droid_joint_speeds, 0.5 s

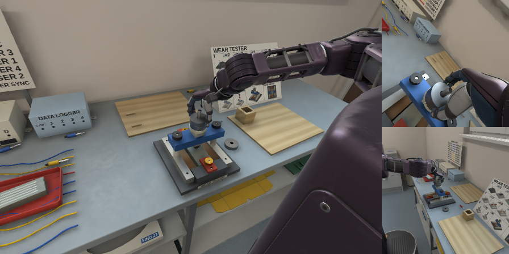R joints 92 48 -103 120 50 -62 70, 495 -106 177, 0 0 -100, 97 24 0, 54, tips 14 6 105, 20 73 105, 5 71 105, -9 36 47, -18 35 43. Torso joints 716. Base. Camera 82 154 514, 69 -39 -61, -44 -90 7

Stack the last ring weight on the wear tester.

[0.05, 0.14, 0.02, 0.02, 0.10, 0.04, -0.15, 0.15, -0.001, -0.005, 0.001, 0.000, 0.003, 0.000, 0.000, 0.006, 0.000, 0.000, -0.008, 0.013, 0.001, -0.004, 0.008, 0.000, 0.000, 0.000, 0.000]
